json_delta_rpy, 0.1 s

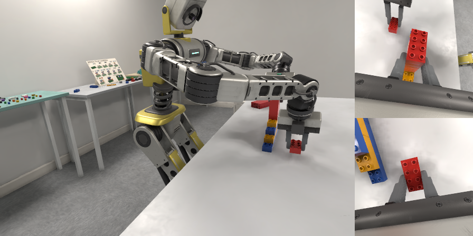R 514 -153 42, 2 26 -97, 100 -5 0, 31. L 436 39 150, -5 -76 -65, -100 6 0, 31. Base. Camera 476 -887 373, -45 84 -31, 89 45 -7

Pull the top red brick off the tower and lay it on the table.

{"right": {"position": {"x": 0.2, "y": -0.5, "z": -6.3}, "grip": 0.19}, "left": {"grip": 0.00}}
